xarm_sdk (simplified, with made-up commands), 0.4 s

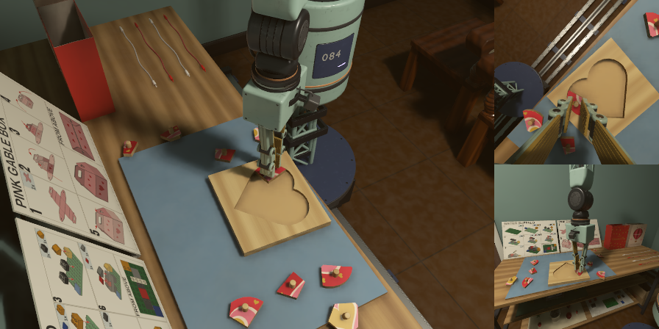R 403 -354 58, 1 0 -100, 57 -82 1, 20. Base. Camera 966 -705 827, -58 30 -76, 46 89 0
arm.set_servo_cartesian([403.2, -353.7, 57.7, 179.7, -0.2, 35.1])
arm.set_gripper_position(98)
base.move(0.0, 0.0, 0.0)

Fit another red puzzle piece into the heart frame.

arm.set_servo_cartesian([448.6, -355.4, 87.8, 179.9, -0.1, 30.9])
arm.set_gripper_position(161)
